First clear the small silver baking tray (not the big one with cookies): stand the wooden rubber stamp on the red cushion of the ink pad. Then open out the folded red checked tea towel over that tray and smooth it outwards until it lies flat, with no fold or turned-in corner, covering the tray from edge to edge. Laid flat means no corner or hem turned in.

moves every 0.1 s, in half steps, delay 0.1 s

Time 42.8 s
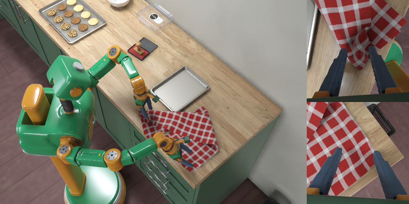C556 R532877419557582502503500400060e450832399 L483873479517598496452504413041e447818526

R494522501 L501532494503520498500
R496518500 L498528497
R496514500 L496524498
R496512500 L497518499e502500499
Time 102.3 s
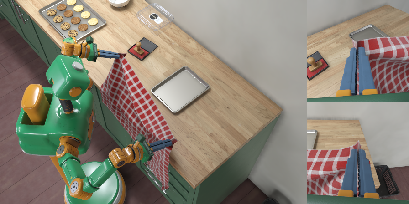C556 R509821412580540545549500413002e423826367 L451821527588543517519499402002e388829553

R542556530495508508500 L563556543497494514500e530526514
R543552532498508504500 L563552543497494511500e532526513
R545550531500508500500 L563550543500494507500
R545548531501508497500 L563548543500494504500
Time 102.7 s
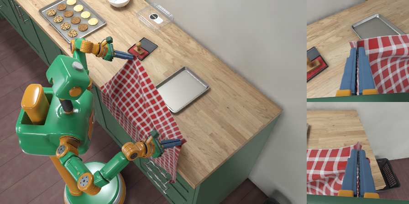C556 R519834419580546539544500410002e430826372 L466834536582554518522499402002e394835556

R544546529502510496500 L563546543500494504500
R544546529502510496500 L564546545499492503500
R545546531502510496500 L565548544499492503500
R548546531502510496500 L566548546499492503500
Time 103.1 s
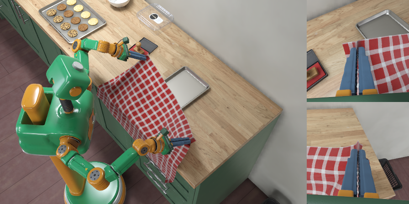C556 R530846428583544533537500407002e440829380 L483846547579558521526499404002e399837557

R547546530501508494500 L566548546499494503500
R546546528501508494500 L565546547500494504500
R543544527501510494500 L561544544501492502500
R541540524503510493500 L557540542501494502500
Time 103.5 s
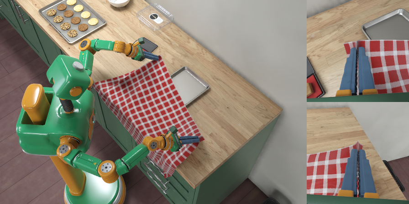C556 R540856434586542529532500405002e446834387 L496856555576561523529499404002e407839557

R537534522503508493500 L553536540
R533530519502508492500 L548532536
R532528518504508491500 L545530533
R529528517504508491500 L541530531
